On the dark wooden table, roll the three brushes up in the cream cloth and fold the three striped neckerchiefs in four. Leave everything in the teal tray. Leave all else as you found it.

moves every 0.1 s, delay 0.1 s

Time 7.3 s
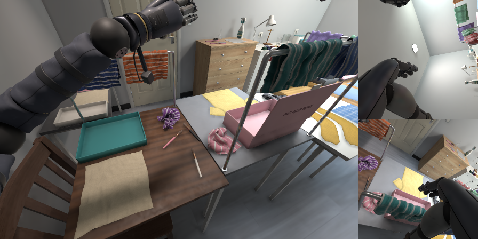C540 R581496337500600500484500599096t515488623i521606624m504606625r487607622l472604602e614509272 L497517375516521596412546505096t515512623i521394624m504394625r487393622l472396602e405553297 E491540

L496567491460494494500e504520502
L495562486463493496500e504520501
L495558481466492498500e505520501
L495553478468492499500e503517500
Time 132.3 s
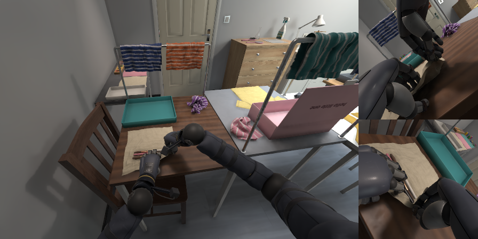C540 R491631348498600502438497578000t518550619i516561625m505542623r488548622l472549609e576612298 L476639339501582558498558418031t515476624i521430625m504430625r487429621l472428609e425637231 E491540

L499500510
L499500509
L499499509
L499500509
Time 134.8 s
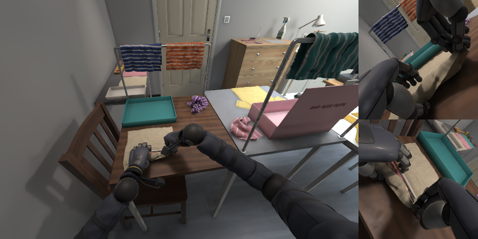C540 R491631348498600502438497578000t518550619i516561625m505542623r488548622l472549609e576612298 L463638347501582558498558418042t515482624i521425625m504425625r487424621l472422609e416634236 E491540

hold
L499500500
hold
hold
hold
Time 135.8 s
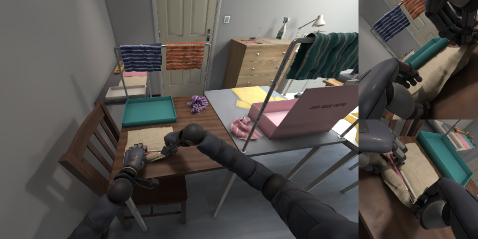C540 R491631348498600502438497578000t518550619i516561625m505542623r488548622l472549609e576612298 L458638346501582558498558418042t515482624i521425625m504425625r487424621l472422609e412632234 E491540

L490500498
L489500498
L489500499
L489500499
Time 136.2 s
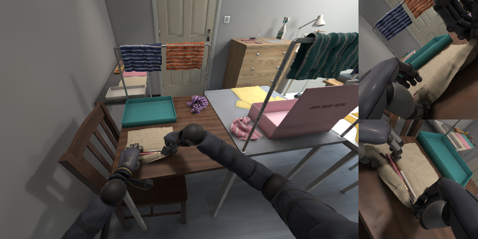C540 R491631348498600502438497578000t518550619i516561625m505542623r488548622l472549609e576612298 L453638346501582558498558418042t515482624i521425625m504425625r487424621l472422609e408631232 E491540

L489500498
L489500498
L490499498
L494499499
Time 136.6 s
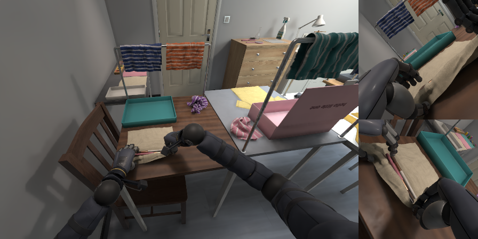C540 R491631348498600502438497578000t518550619i516561625m505542623r488548622l472549609e576612298 L449638345501582557498558418042t515482624i521425625m504425625r487424621l472422609e405629231 E491540

hold
hold
hold
L499502500t500496500i500501500m500501500r500506500l500506500
L498503499t501487498i500506499m500503499
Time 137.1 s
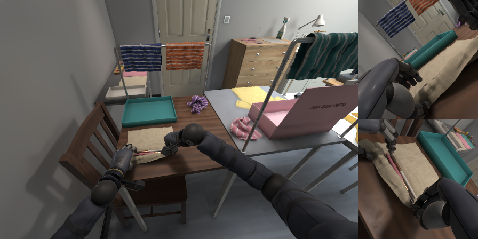C540 R491631348498600502438497578000t518550619i516561625m505542623r488548622l472549609e576612298 L447638345501582558498558418042t515482624i521425625m504425625r487424621l472422609e403629230 E491540

L498503499t500496500i500504500m500505500r500504500l500504500
L499502499t500497500i500504500r500503500l501503500e497498500
L499502499i500503501m500504501
Lt500496500i500502500m500501500r500504500l500504500
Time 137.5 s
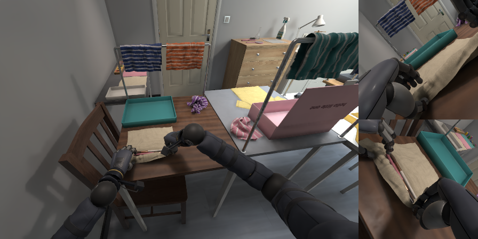C540 R491631348498600502438497578000t518550619i516561625m505542623r488548622l472549609e576612298 L446639345501582558498558418031t515475624i521429625m504429625r487429621l472428609e403628229 E491540

L499501499t501483495i500508498m500504498r500504500l500504500
L499501499499500500500t500497500i500505500m500505500r500505500l500505500
Lt500500501
L500500499499500500500t499504503i500501501m500503501r500505500l500505500
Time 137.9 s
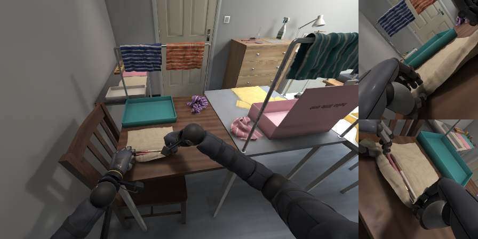C540 R491631348498600502438497578000t518550619i516561625m505542623r488548622l472549609e576612298 L446640344501582557498557418015t516464622i521436624m504433624r487434621l472433609e402628229 E491540

L500500499498500500500t500500501i500504500m500505500
L499500499497500500500t500497500i500505500m500505500r500505500l500505500
L499501498497500500500t500495500m500505500r500505500l500505500
L499502497496500500500i500505500m500505500r500505500l500505500
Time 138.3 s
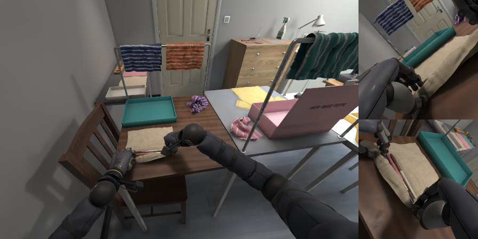C540 R491631348498600502438497578000t518550619i516561625m505542623r488548622l472549609e576612298 L446640344501584555498555416014t515468624i521439625m504439625r487440621l472438609e401627230 E491540

Lt500496500i500505500m500505500r500505500l500505500
L500502499t500496500i500505500m500506500r500505500l500505500
Lt500495500i500505500m500506499r500505500l500505500
R500500500 Li500505500m500506500r500505500l500506500
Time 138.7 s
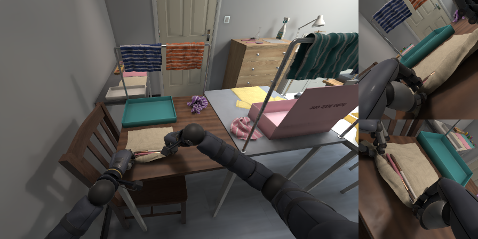C540 R491631348498600502438497578000t518550619i516561625m505542623r488548622l472549609e576612298 L446640343501585552498552415004t515463624i521445626m504443626r487446622l472444609e400627231 E491540

Lt500495500i500506499m500505500r500505500l501505500
L500500500t500494500i500506499m500505500r500504500
Lt500493499i500506498m500505499
Lt500491498i499505498m500502499
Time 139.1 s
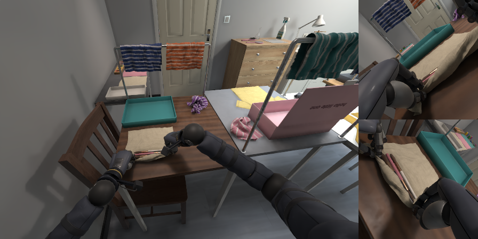C540 R491631348498600502438497578000t518550619i516561625m505542623r488548622l472549609e576612298 L446641343501586552498552414000t515461625i521448626m504450626r487452622l472450609e400627231 E491540

Lt502476490i498514495m501507497
Lt505462480i497522490m501510494
R501498503 L499497501498500500500t506457474i497526487m501513493
R501497506499500499500 L498494502495500500500t506457474
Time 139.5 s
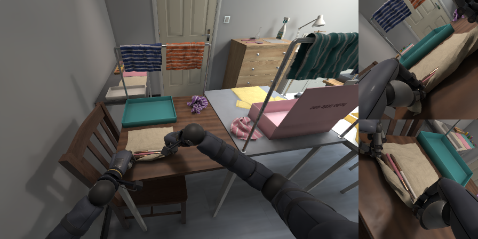C540 R491631348498600502438497578000t518550619i516561625m505542623r488548622l472549609e576612298 L446641343501586552498552414000t515459625i521448626m504450626r487453622l473451609e400627231 E491540

R500497508 L498493504494500501500
R500497508499500499500 L498494504494500501500
R501497508499500499500 L498495504495500500500
R501498509499500499500 L498495504495500500500
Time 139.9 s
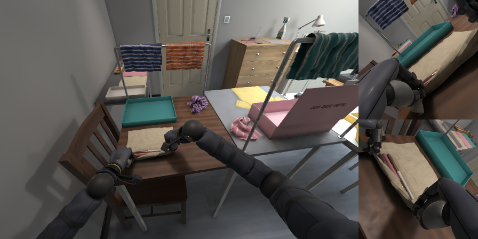C540 R491630351499600500438499578000t518550619i516561625m505542623r488548622l472549609e575611300 L445638344501589545498545411000t516458625i522448626m506450626r487453622l473451609e398625236 E491540

R500499510499500499500 L497496505495500500500
R500499511499500499500 L497496506495500500500
R500498511499500499500 L497496506495500500500
R501498510499500499500 L497496505496500500500
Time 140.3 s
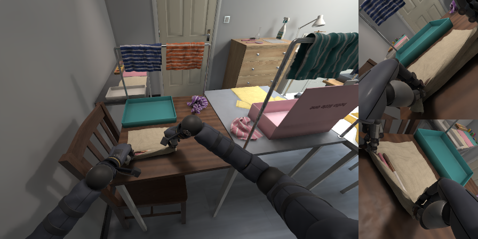C540 R491629355501600499437502578000t518550619i516562625m505539621r488548622l472549609e573609302 L444636346501592538498538408000t516457625i522447626m506450626r487453622l473451609e397623241 E491540

R501499506 L498498503m499514492
L498500501499500501500t505459475
hold
hold
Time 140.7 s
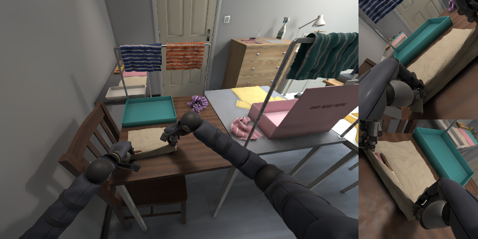C540 R491629357501600497437503578000t518550619i516562625m505538621r488548622l472549609e572608304 L444636347501594534498534406000t516457625i522447627m506449626r487453622l473451609e397622245 E491540

L499500500
hold
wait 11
R500501505499501499500 L498500504499500500500
R498503510 L498499507497500500500
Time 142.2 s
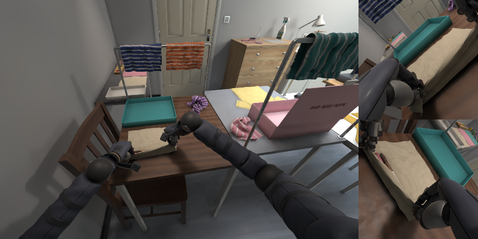C540 R491629357502600497437503578000t518550619i516562625m505538621r488548622l472549609e572608304 L444635347501594534498534406000t516457625i522447627m506449626r487453622l473451609e397622245 E491540

R497503512499500499500 L498498509497500500500
R497504512 L499498509497500500500
R497504510 L499499508497500500500
R498505509500500499500 L499500507497500500500
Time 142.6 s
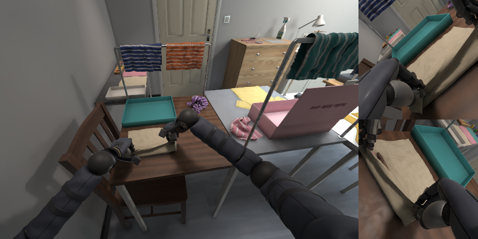C540 R490630362503600496438505578000t518550619i516561625m505538621r488548622l472549609e569607305 L444635351501596529498529404000t516457625i522447627m506449626r487453622l473451609e398620249 E491540

R498506509 L499500506
R498506509499500500500 L499500506498500500500
R499506509499500500500 L499500507498500501500
R499505509 L500500507498500500500
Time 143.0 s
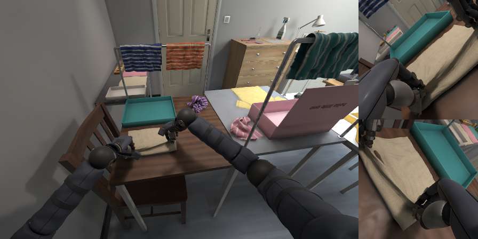C540 R489633366503600495438506578000t518550619i516561625m505538621r488548622l472549609e566606307 L443635353501597526498526403000t516457625i522447627m506449626r487453622l473451609e399619253 E491540

R499506508500500499500 L500501506498500500500
R499507507 L499501506498500500500
R499507507 L498501506
R499508507499500500500 L498502506499500500500
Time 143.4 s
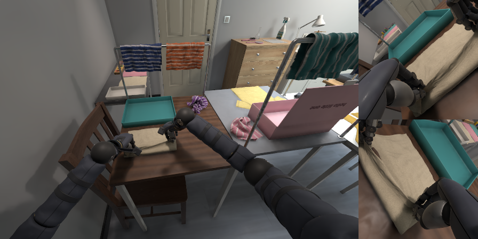C540 R489636370505600494438507578000t518550619i516561625m505538621r488548622l472549609e564605307 L443635356501597523498523403000t515457625i522447627m506449626r487453622l473451609e400619256 E491540

R499508507 L499502506498500500500
R499507507500500499500 L499502506
R500504504
hold
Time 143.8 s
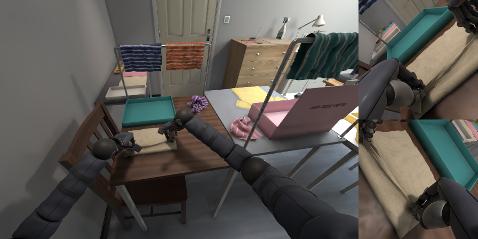C540 R488639372505600493438508578000t518550619i516561625m505538621r488548622l472549609e562605308 L442636359501598521498521402000t515457625i522447627m506449626r487453622l473451609e400618259 E491540

hold
hold
L500500500
hold
hold
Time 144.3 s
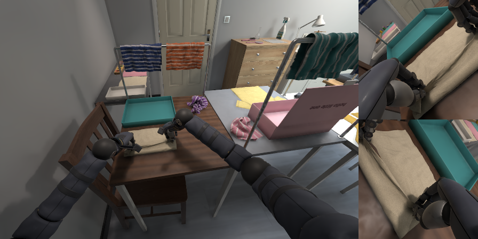C540 R488639372505600494438508578000t518550619i516561625m505538621r488548622l472549609e562605308 L442636359501598521498521402000t515457625i522447627m506449626r487453622l473451609e400618259 E491540

hold
hold
hold
hold
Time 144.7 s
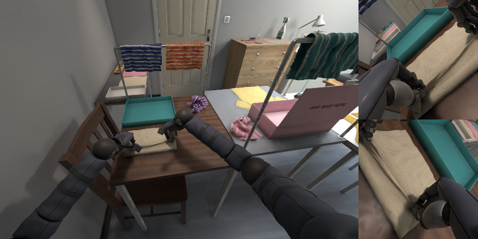C540 R488639372505600494438508578000t518550619i516561625m505538621r488548622l472549609e562605308 L442636359501598521498521402000t515457624i522447627m506449626r487453622l473451609e401618259 E491540

hold
hold
hold
hold
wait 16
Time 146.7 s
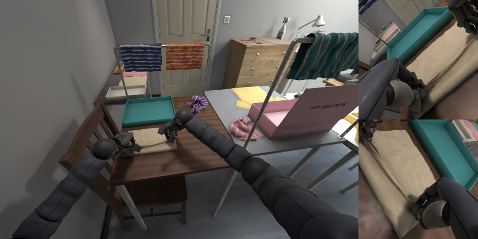C540 R488639372505600494438508578000t518550619i516561625m505538621r488548622l472549609e562605308 L442636359501598521498521402000t515456624i522446627m506449626r487453622l473451609e401618259 E491540

hold
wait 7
Rt501519488i504479492m500500499r500502500l500502500 Lt505465480i496524489m499512493r500499500l499499500
Rt499504498i504487496m499509502r499507500l498507500 Lt502484492i498511495m499502497r500493500l498493501
Rt496487504i503497499m499520504r500512500l500510500 Lt500505499i499495499m500492499r500485501l499487501
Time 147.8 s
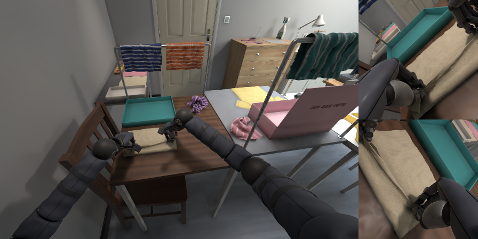C540 R488639372505600494438508578000t520551619i520562625m505538620r488548622l472550609e562605308 L442636359501598521498521402000t515456624i523446627m502450626r487452622l472450609e401618259 E491540

Rt495482505i501500500m499517504l500511500 Lt500512501i498492499m502489500r500490500l500489500
Rt495480505i500501500m500518503r500508500l501507500 Lt500515501i498492499m501490500r500492500
Rt498489503i500502501m500508502r500504500l501505500 Lt500510501m500495500l501496499
Rt499497501m500504501 Lt500503500i500499500
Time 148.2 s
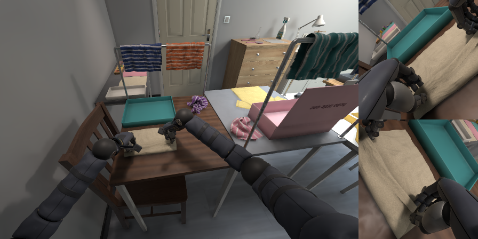C540 R488639372505600494438508578014t515532624i521561625m504560625r487560622l472562609e562605308 L442636359501598521498521402014t515467624i521438625m504439625r487440622l472438610e401618259 E491540

Rt500501500i500501500r500502500l500502500 Lr500498500l501497500
R498500501501500501500t501499500i500503500m500502500r500503500l500503500 L500499503t500502500i501498500m500498500r500497500l500496500
R496499503502500502500t501501500i500501500m500500499r500501500l500501500 L501498508501500500500t500501500i500499500m500499500r500499500l500499500
R495499505503500503500t500496500i500504500m500505500r500504500l500505500 L501499510502500500500t500505500i500495500m500496500r500495500l500496500
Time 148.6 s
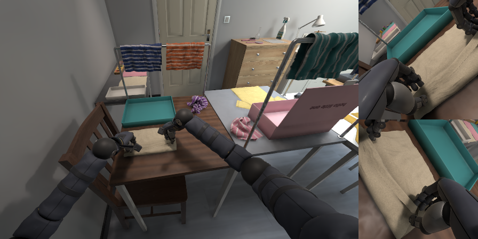C540 R487639373504600495438507578018t515531625i521563625m504563625r487563622l472565609e562605308 L442636360501598521498521402017t515469624i521437625m504437625r487437622l473434609e401618259 E491540

R496499507505500504500t500499500i500501500m500501500r500501500l500501500 L500500510t500501500i500499500m500499500r500499500l500499500
R497500508506500504500t500494500i500506500m500506500r500506500l500506500 L499500511t500506500i500495500m500495500r500494500l500494500
R497500509506500505500t500498500i500502500m500501500r500501500l500501500 L499499511501500500500t500501500i500499500m500499500r500499500l500499500
R497500509505500505500t500494500i500505500m500505500r500505500l500505500 L499500511502500500500t500505500i500495500m500495500r500495500l500495500
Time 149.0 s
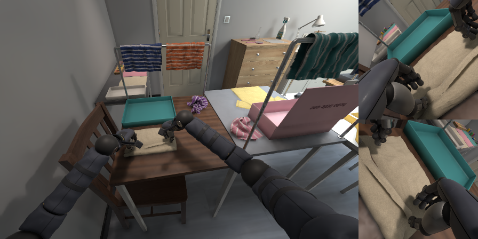C540 R485639376499600502437498578025t515527625i521567625m504567625r487567622l472569609e562606307 L442636364501597523498523403025t515473624i521433626m504433625r487433622l472430609e402617262 E491540

R497500508505500504500 L499500511503500500500
R497499507505500504500 L498500511503500500500
R498499508505500504500 L498501510503500500500
R499499508504500503500 L498501510
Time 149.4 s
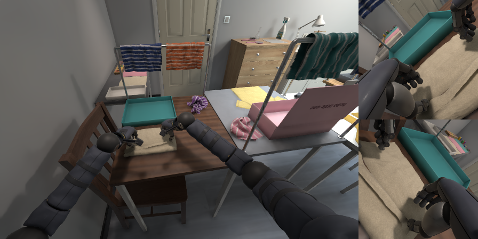C540 R484638380493599508438489578032t515523625i521570625m504570625r487571622l472573609e562608306 L442636369501597526497526404032t515476624i521430626m504430625r487429622l472427609e404617264 E491540

R499499508503500503500 L499502510502500500500
R500497508503500503500 L499500510503500500500
R501494507503500502500 L499496509503500500500
R504488508502500501500 L499489506503499500500
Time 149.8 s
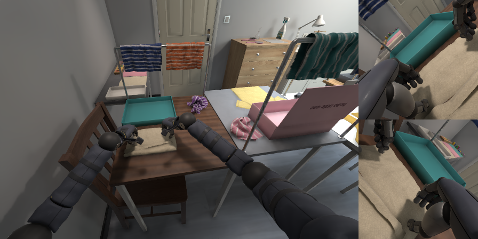C540 R484638384488598514438482577033t515523625i521571625m504570625r487571622l472573609e563608305 L441637374501595530498530405032t515477624i521429626m504430625r487429622l472427609e405617265 E491540

R509482510502500501500 L499482502504499500500e495496502
R518480513502497502500 L501476497505500500500
R528482516502491502500 L503473492506500500500
R526486514501491501500 L504479492505500500500
